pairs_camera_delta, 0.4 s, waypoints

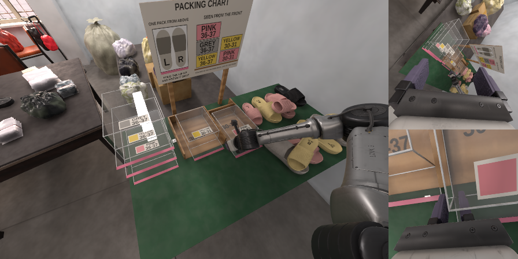R 194 82 732, -19 21 96, 91 -32 25, 24. L -339 -80 68, -6 -4 100, 45 -90 -1, 94. Base. Head -36 52. Camera 659, 0 -62 -79

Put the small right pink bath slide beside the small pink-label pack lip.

R: position x=+14 y=-14 z=-65 rotation rx=+0.4 ry=+0.2 rz=+0.3 | L: position x=+0 y=+0 z=+0 | base forward=+0 left=+0 turn_left=+0.0 | head pan=+0.0 tilt=+0.2
